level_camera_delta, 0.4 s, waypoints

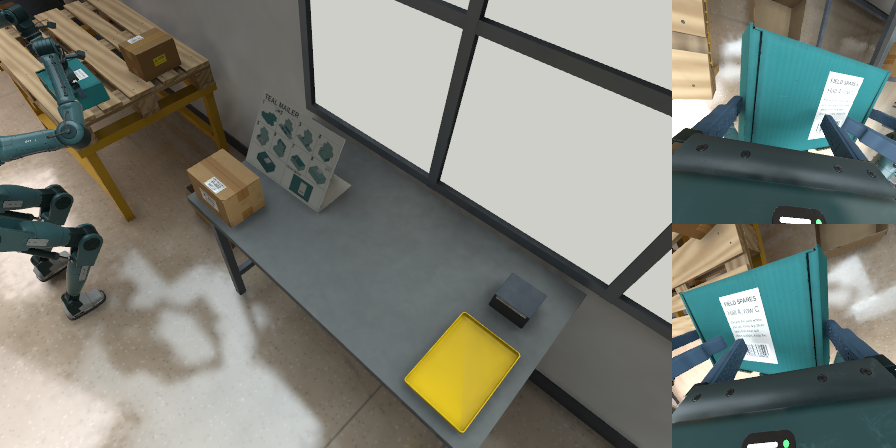R -1011 946 1418, -16 91 38, 67 38 -64, 110. L -1118 948 1537, 35 91 -20, 60 -38 -71, 110. Base. Camera 1234, 0 79 61, 100 1 0

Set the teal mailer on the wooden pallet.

R493499505504499503500 L505499492497501497500 B500561500
